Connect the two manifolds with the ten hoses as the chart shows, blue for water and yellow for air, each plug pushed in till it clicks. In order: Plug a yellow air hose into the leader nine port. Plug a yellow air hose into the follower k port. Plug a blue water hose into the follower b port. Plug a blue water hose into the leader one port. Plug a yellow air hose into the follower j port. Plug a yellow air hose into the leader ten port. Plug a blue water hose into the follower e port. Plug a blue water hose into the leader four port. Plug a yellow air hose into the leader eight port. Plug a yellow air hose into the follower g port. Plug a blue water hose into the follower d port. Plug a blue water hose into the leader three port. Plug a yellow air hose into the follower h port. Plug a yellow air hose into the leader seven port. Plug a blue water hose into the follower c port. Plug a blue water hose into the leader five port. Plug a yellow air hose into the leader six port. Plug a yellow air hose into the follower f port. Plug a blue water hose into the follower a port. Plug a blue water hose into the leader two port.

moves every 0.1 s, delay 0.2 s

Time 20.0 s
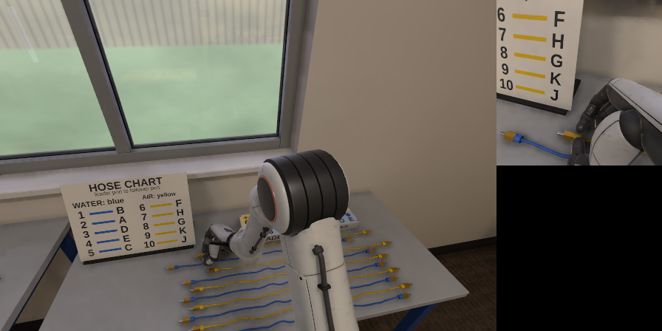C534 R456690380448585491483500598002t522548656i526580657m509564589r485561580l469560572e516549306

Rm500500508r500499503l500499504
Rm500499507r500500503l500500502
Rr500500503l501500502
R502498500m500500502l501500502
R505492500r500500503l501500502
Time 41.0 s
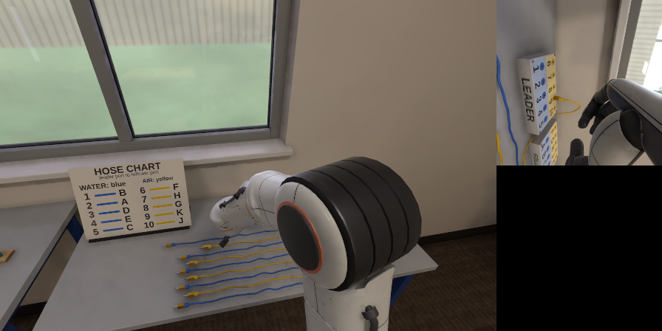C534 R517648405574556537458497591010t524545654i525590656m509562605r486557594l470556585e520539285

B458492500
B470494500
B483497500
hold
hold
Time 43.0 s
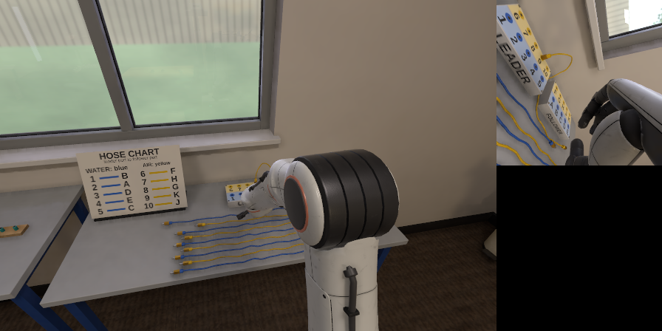C534 R538653421563573527489474596010t524545654i525590656m509562605r486557594l470556585e524543297

R519506512507511512500
R519506512507511512500
R519506511507511511500
R518506511506511511500
R517506511506511512500
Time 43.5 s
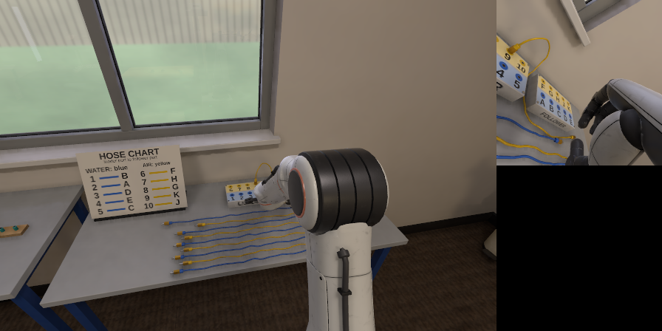C534 R549658429548584524519463591010t524545654i525590656m509562605r486557594l470556585e526546304

R518506511507511512500
R518506511507511512500
R518506511506511511500
R518505512507511511500
R518506512507511512500
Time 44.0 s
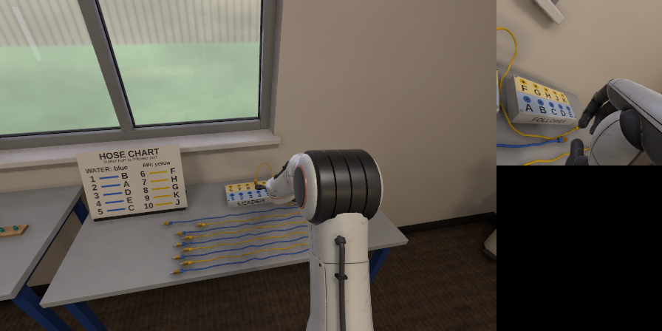C534 R558663436533591525547461579010t524545654i525590656m509562605r486557594l470556585e529550311

R518506511506511512500
R518506511506511511500
R518506512507511511500
R518506512507511512500
R519506512507511512500
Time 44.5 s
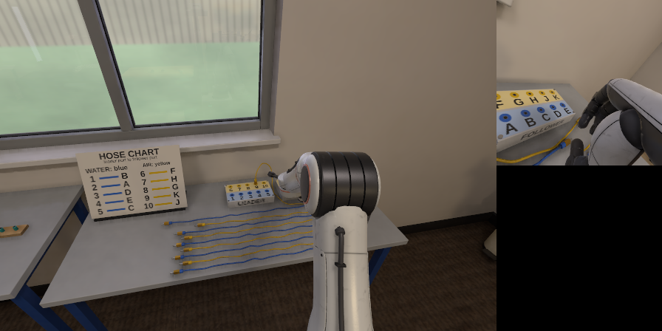C534 R566666442519594530569466564010t524545654i525590656m509562605r486557594l470556585e533555317

R520505512506511511500
R520506513506511511500
R521506514507511512500
R521506515507511512500
R523506516506511512500
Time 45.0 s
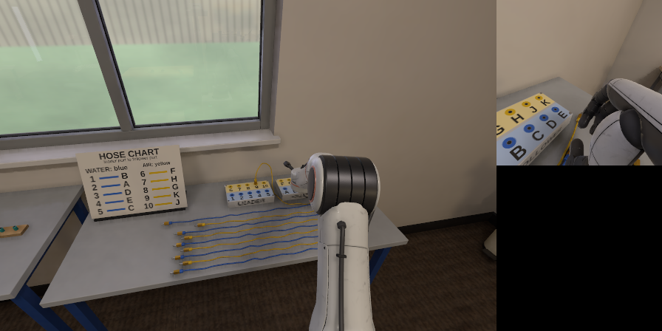C534 R577671451503592539588479542010t524545654i525590656m509562605r486557594l470556585e538561323

R525508517506511512500
R524510516506511511500
R518514511504508507500
R510517506503503503500
R503511502
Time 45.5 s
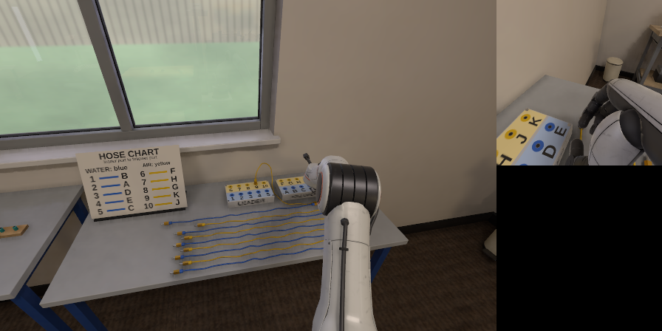C534 R589676461491586550598498521010t524545654i525590656m509562605r486557594l470556585e545570331

hold
R499498499500501499500
hold
R500499499
hold
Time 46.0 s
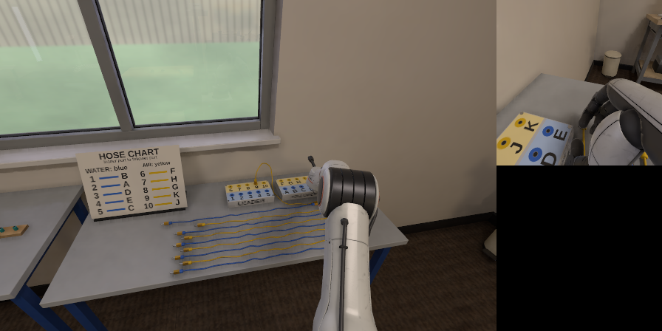C534 R591680463490585552598500518010t524545654i525590656m509562605r486557594l470556585e547574333

hold
R499499499
hold
hold
R499499499
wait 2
R501509503500499500500
R501520506
R501524505
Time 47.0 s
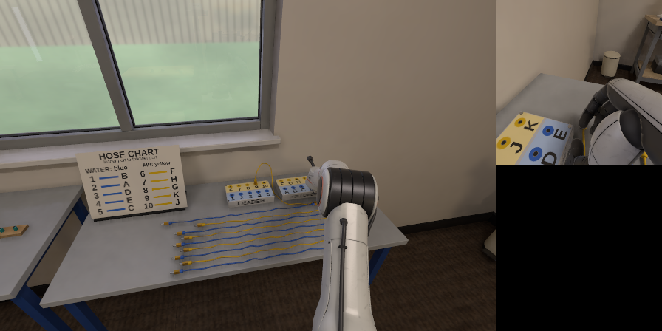C534 R591680463491585552598500518010t524545654i525590656m509562605r486557594l470556585e546574333

R500518503
R500512500
R500506498
R501504490
R502503482
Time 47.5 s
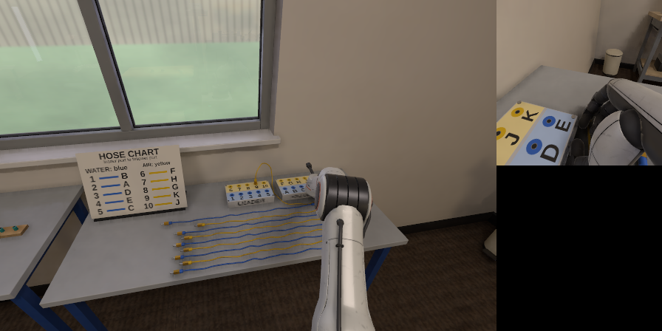C534 R592690465490585552598500519010t524545654i525589656m509562605r486557594l470556585e548581337

R503503477
R504502477i499500501
R504500477
R504500477
R504500478
